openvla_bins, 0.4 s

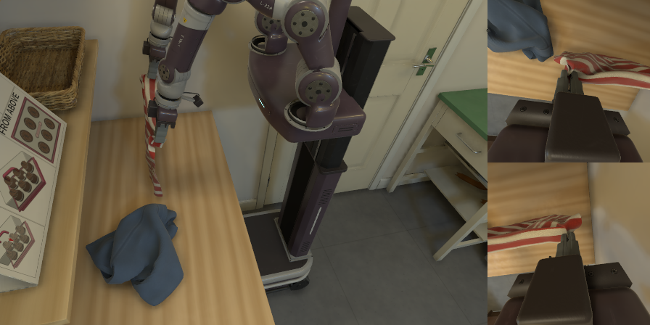R -333 -320 1186, -35 70 62, -24 -71 66, 2. L -248 -76 962, -33 70 63, -25 -71 66, 8. Base. Camera 1755, 7 -69 -72

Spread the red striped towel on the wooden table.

107 104 95 123 110 143 13 106 105 95 121 110 145 21 128 128 128
